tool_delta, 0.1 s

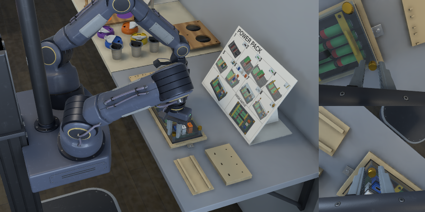R 74 1112 1230, 0 100 0, -89 0 45, 24. L 93 1112 1474, 0 100 0, 9 0 100, 24. Base. Camera 1169, 1 63 78, 100 -2 0

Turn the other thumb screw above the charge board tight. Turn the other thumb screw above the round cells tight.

R499500500500500498485 L500501500500500498485 B500500500
